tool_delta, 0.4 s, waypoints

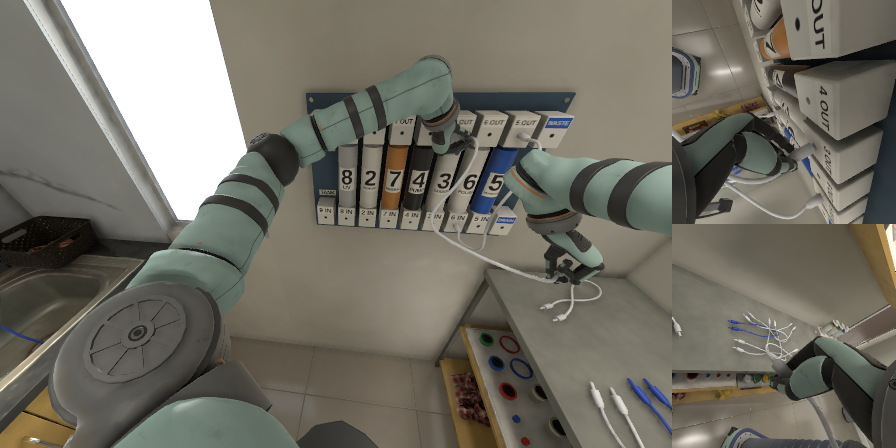R 400 335 272, 3 100 4, 67 0 -75, 0, tips 15 36 103, 14 42 104, 6 38 52. L 288 154 527, 89 10 44, 12 -99 -2, 2, tips 9 -31 105, 17 -50 106, 2 -43 107. Base. Head 40 36. Camera 1510, -1 60 80, 100 2 0

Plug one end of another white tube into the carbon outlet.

R500501500t507522489i505479489m500499501 L515493510500502500498t504486496i500508497m502508496 B500500500 E500501
